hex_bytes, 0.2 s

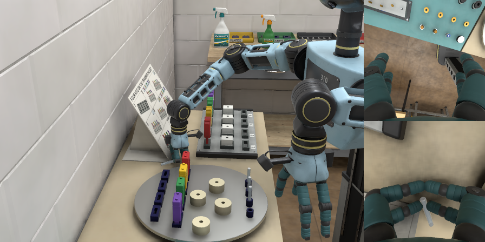R -23 851 1473, 0 100 0, 23 0 -97, 0, tips 19 -6 108, 19 7 108, -19 10 109, -19 -11 109. L 218 505 691, 0 100 0, -16 0 99, 112, tips 19 66 131, 19 -66 131, -19 -66 131, -19 66 131. Base. Camera 843, -1 42 91, 100 2 0

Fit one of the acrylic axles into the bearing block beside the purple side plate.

7FB8047DA800800800FFF800800800800800800800800800800800800800800800800800800000800800800800800800800800800800800800800800800
